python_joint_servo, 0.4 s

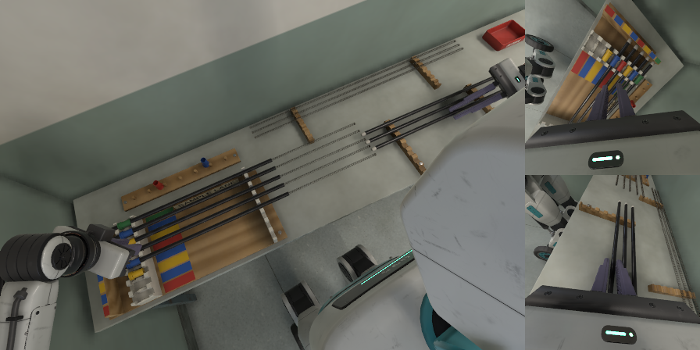R joints 42 76 -60 34 -39 100 -138, 360 -563 26, 21 75 -63, 97 -11 20, 17. L joints 119 77 -109 107 95 -87 -22, 450 407 168, 20 -2 -98, 76 63 14, 20. Torso joints 269. Base. Camera 201 147 775, 37 -13 -92, -50 -86 -8
right.servo_j([0.740, 1.318, -1.051, 0.594, -0.677, 1.745, -2.410])
right.gripper.move(0.017)
left.servo_j([2.082, 1.346, -1.901, 1.859, 1.650, -1.515, -0.390])
left.gripper.move(0.020)
torso.move(0.269)
base.move(0.000, 0.000, 0.000)

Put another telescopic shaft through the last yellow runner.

right.gripper.move(0.000)
